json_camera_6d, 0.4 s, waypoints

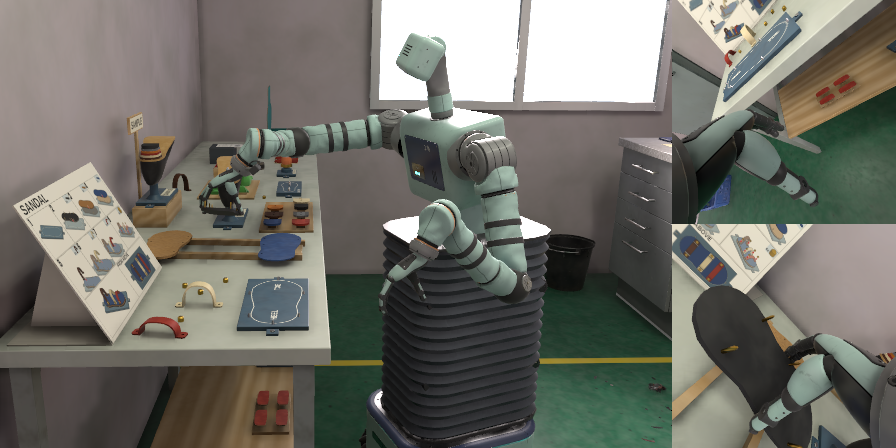R -300 -36 1746, -4 96 26, -100 -4 -1, 81, tips 12 -13 102, 18 81 105, 4 84 106. L 148 174 1476, 11 94 31, 92 -21 32, 81, tips 13 10 103, 18 -89 104, 3 -90 105. Base. Camera 548, 1 -96 -27
{"right": {"position": [-0.300, -0.036, 1.746], "rotation": [-0.005, 0.262, -0.965, -0.999, -0.039, -0.005], "gripper": 0.081, "thumb": [0.012, -0.013, 0.102], "index": [0.018, 0.081, 0.105], "middle": [0.004, 0.084, 0.106]}, "left": {"position": [0.148, 0.174, 1.476], "rotation": [-0.370, -0.250, 0.895, 0.923, -0.211, 0.322], "gripper": 0.081, "thumb": [0.013, 0.010, 0.103], "index": [0.018, -0.089, 0.104], "middle": [0.003, -0.090, 0.105]}, "base": [0.000, 0.000, 0.000]}

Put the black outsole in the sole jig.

{"right": {"position": [-0.301, -0.038, 1.748], "rotation": [-0.005, 0.262, -0.965, -0.999, -0.039, -0.005], "gripper": 0.066, "thumb": [0.012, -0.001, 0.106], "index": [0.018, 0.073, 0.106], "middle": [0.003, 0.080, 0.106]}, "left": {"position": [0.148, 0.172, 1.478], "rotation": [-0.370, -0.248, 0.895, 0.922, -0.211, 0.323], "gripper": 0.081, "thumb": [0.013, 0.010, 0.103], "index": [0.018, -0.089, 0.104], "middle": [0.003, -0.090, 0.105]}, "base": [0.009, 0.026, -0.007]}
